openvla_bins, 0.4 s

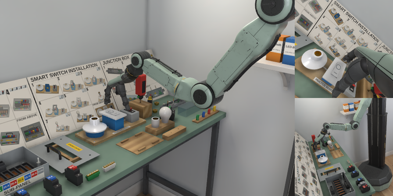R -141 27 1575, -2 93 36, -79 -24 57, 111, tips 20 -9 148, 30 119 151, 8 122 150, -13 48 80. Base. Camera 1518, 2 -94 -35

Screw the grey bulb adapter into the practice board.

205 130 121 129 82 111 189 128 134 128 128 118 128 128 117 128 128 128 128 128 128 128
